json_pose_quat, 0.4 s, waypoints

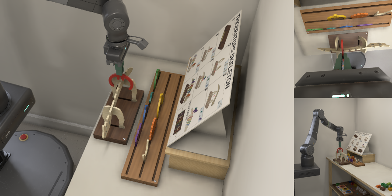R 522 184 211, 0 0 -100, 7 -100 0, 5. Camera 880 -601 1072, -20 62 -76, 95 32 0
{"arm": {"position": [0.522, 0.184, 0.211], "rotation": [0.001, -0.999, -0.036, -0.001], "gripper": 0.005}}

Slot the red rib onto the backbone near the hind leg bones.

{"arm": {"position": [0.523, 0.184, 0.204], "rotation": [-0.001, -0.999, -0.036, 0.006], "gripper": 0.000}}
